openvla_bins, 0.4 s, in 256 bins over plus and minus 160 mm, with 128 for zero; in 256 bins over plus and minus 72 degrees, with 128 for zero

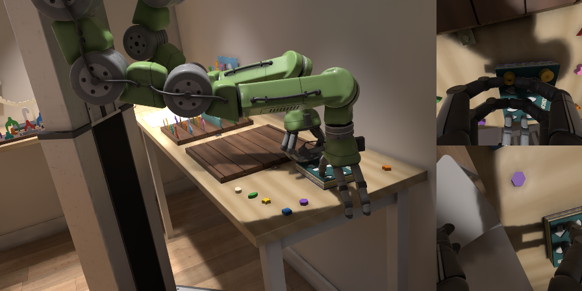R 287 112 908, 16 91 38, -6 -38 92, 126, tips 19 -94 133, 18 95 133, -18 95 133, -18 -94 134. L 245 42 1072, 19 96 20, 97 -22 12, 13, tips 19 14 131, 18 -15 131, -18 -6 128, -18 6 128. Base. Camera 454, -16 -93 -34

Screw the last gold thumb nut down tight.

128 128 128 128 128 128 255 128 128 128 128 128 128 128 127 128 128 128 128 116 129 132 141 208 157 0 128 128 128 128 128 128 128 128 128 128 128 128 128 128 128
